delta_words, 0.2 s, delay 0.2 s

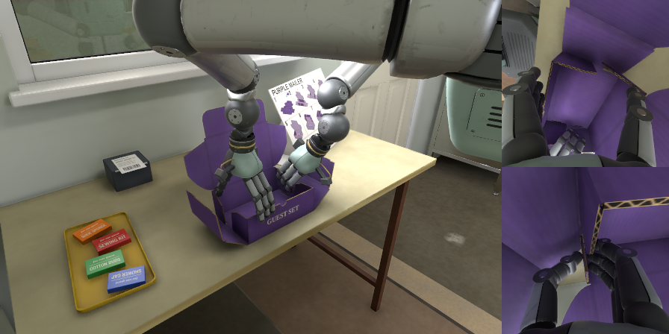R 103 495 850, -42 85 32, -74 -12 -66, 6, tips 0 -14 145, 23 10 146, 0 10 146, -23 10 147. L -30 458 695, -3 100 1, -81 -3 59, 126, tips 0 76 145, 23 -74 146, 0 -74 146, -23 -75 147. Base. Camera 544, -1 46 89, 100 2 0

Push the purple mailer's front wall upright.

R up 3 away 1 tipnear 1 open 9t500495500i500507500m500507501r500507499 L right 1 down 6 near 3 tipnear 1 tipright 2 close 10t500486504i500500500m500501501r500506502 B500500500
